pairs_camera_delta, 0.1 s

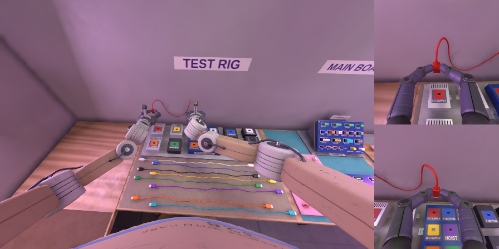R 50 -68 698, 8 -36 93, 100 4 -7, 10, tips 0 -14 146, 0 12 146. L -195 -74 708, 2 -49 87, 100 3 -1, 9, tips 0 13 146, 0 -13 146. Base. Head 0 48. Camera 1493, 0 -67 -75

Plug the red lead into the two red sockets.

R: position x=+0 y=+5 z=+6 grip=-10 thumb thumb_x=+0 thumb_y=+19 thumb_z=-9 index index_x=+0 index_y=-29 index_z=-17 | L: position x=+0 y=+5 z=+5 grip=-9 thumb thumb_x=+0 thumb_y=-20 thumb_z=-10 index index_x=+0 index_y=+31 index_z=-18 | base forward=+0 left=+0 turn_left=+0.0
